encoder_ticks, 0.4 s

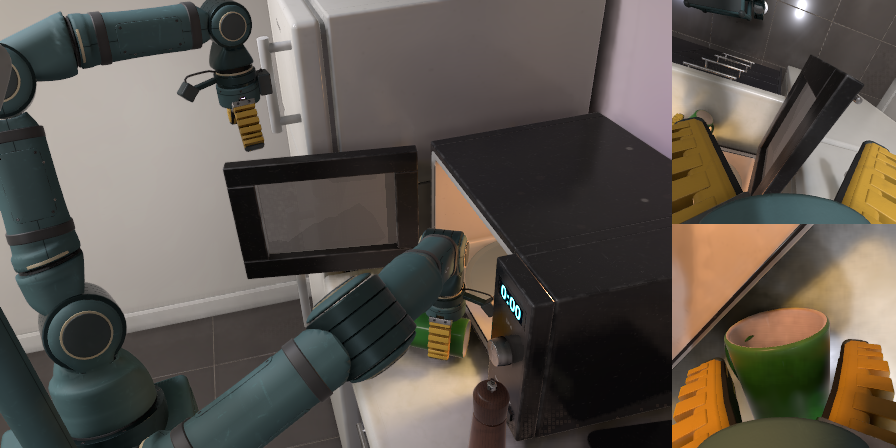R joints -12 67 24 69 -47 60 -88, 634 95 37, 7 5 -100, -66 -75 -8, 74. L joints 14 -7 3 98 -19 85 -10, 388 371 376, 0 0 -100, 0 100 0, 87. Torso joints 135. Camera 252 -584 803, 23 80 -55, 94 -34 -9
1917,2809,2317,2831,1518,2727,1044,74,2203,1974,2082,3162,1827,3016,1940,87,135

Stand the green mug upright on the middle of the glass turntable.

1917,2807,2317,2831,1518,2728,1044,52,2203,1974,2082,3162,1827,3016,1940,87,135
